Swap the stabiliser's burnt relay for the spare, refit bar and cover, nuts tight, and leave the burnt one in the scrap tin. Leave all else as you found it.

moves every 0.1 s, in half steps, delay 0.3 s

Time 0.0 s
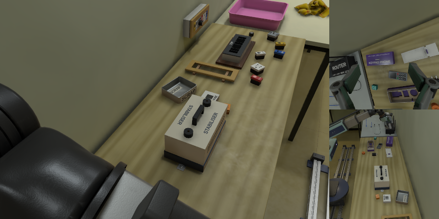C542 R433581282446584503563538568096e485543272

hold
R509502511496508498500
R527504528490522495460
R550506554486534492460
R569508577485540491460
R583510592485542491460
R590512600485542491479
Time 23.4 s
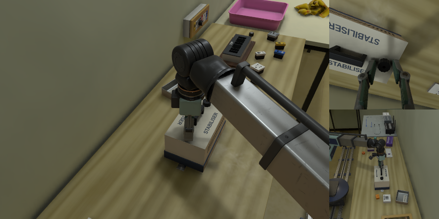C542 R513629373500600500480500402037e526575352

R500500500500640500500
R500500500500640500500
R500502500500642500500
R500502500500642500500
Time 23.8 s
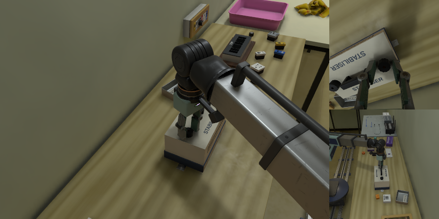C542 R513629373500600500415500447037e526575352

R500502500500640500500
R500500500500640500500
R500500500500640500500
R500500500500640500500
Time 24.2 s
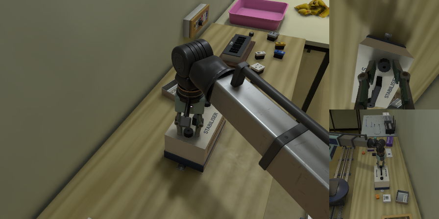C542 R513629373500600500404500526037e526576352

R500500500500640500500
R500500500500640500500
R500500500500642500500
R500500500500642500500
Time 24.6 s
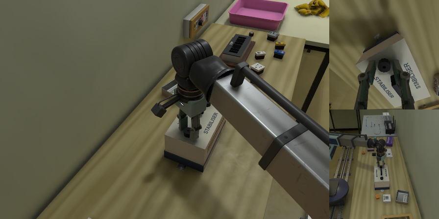C542 R513629373500600500453500588037e526576352

R500500500500634500500
R500500500500594500500
R500500500502550499500
hold
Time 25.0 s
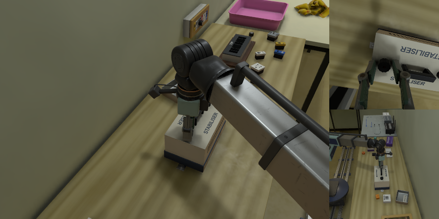C542 R513629373500600500533500595037e526576352

R500500500500504500463
hold
hold
hold
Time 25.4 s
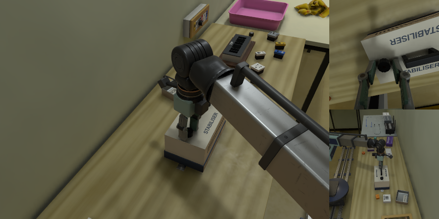C542 R513629373500600500568500573037e526576352

R500500500500492500500
R500500500500454500500
R500500500500410500500
R500500500500378500500
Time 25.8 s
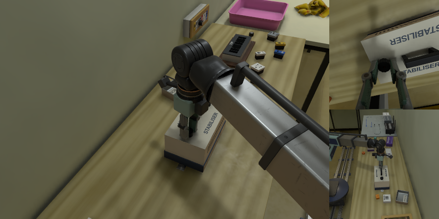C542 R513629373500600500568500573026e526576352

R500500500500364500500
R500500500500360500500
R500500500500358500500
R500500500500358500500
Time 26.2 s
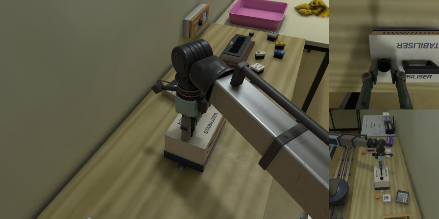C542 R513629373500600500534500594026e526576352

R500498500500358500500
R500498500500358500500
R500498500500360500500
R500498500500360500500
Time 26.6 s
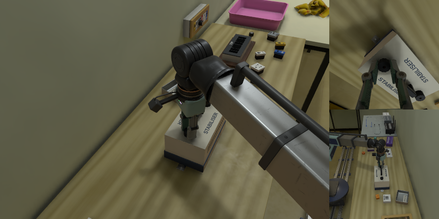C542 R513629373500600500455500589026e526576352

R500498500500358500500
R500498500500358500500
R500498500500358500500
R502498499499360498500
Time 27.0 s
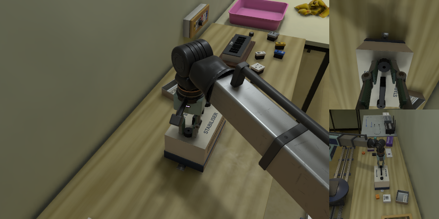C542 R513629373500600500404500528026e526576352

R502498499499358498500
R502498499499358498500
R502498499500358500500
R502498499500360500500
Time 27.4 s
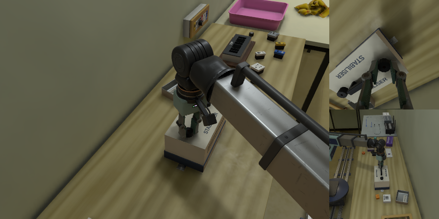C542 R513629373500600500414500448026e526576352

R502496499500360500500
R502496499499358498500
R502496499500358500500
R502496499500358500500
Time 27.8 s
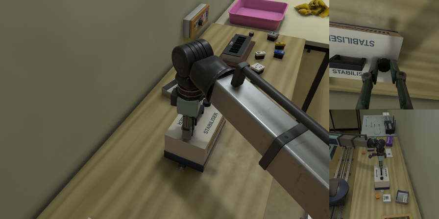C542 R513629373500600500480500402026e526576352

R502496499500358500500
R500496500500358500500
R500496500500358500500
R500496500500360500500
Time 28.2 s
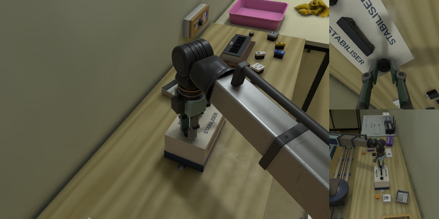C542 R513629373500600500558500418026e526575352

R500496500500366500500
R500496500500404500500
hold
hold
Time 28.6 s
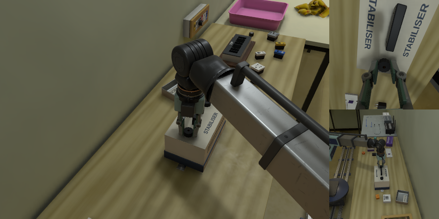C542 R513629373500600500599500487026e526575352

hold
hold
R500496500500502500511
R500496500500512500500
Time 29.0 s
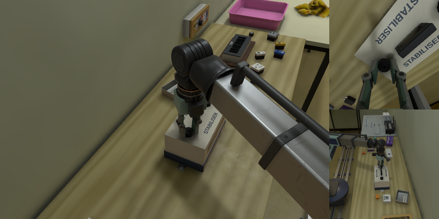C542 R513629373500600500596500529026e526575352

R500496500500550500500
R500498500500594500500
R500502500500624500500
R500502500500636500500
R500502500500640500500
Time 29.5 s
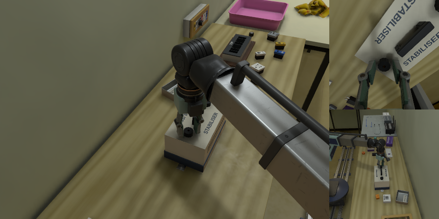C542 R513628373500600500598500521037e526575352

R500500500500640500500
R500500500500640500500
R500500500500640500500
R500500500500642500500
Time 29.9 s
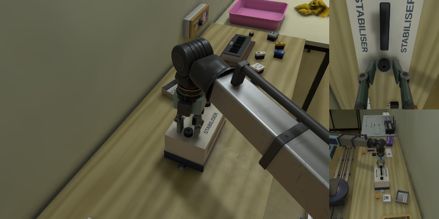C542 R513628373500600500586500449037e526575352

R500500500500642500500
R500500500500640500500
R500500500500640500500
R500502500500640500500
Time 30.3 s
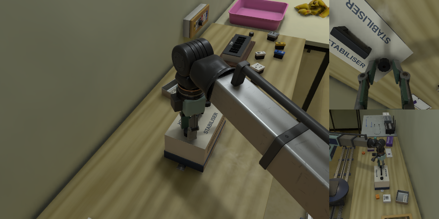C542 R513628373500600500521500402037e526575352

R502502499500640500500
R500500500500640500500
R500500500500640500500
R500500500500642500500
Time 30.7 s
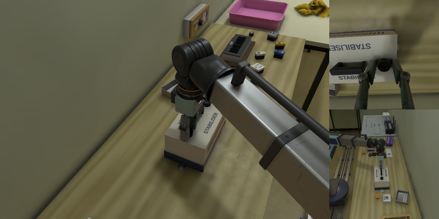C542 R513628373500600500443500418037e526575352

R500500500500642500500
R500500500500642500500
R500500500500640500500
R500502500500640500500
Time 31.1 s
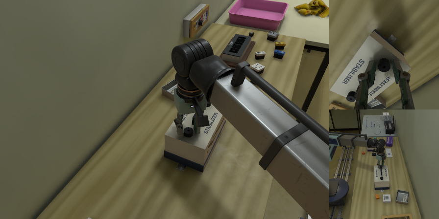C542 R513628373500600500401500485037e526575352

R500502500500640500500
R500500500500640500500
R500500500501640502500
R500500500501640502500
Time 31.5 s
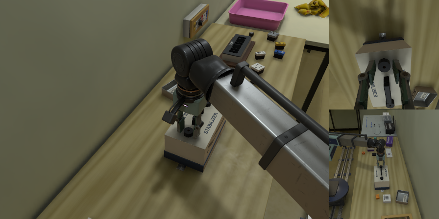C542 R513628373500600500422500562037e526575352

R500500500501640502500
R500500500500640500500
R500500500500634500500
R500500500500596500500
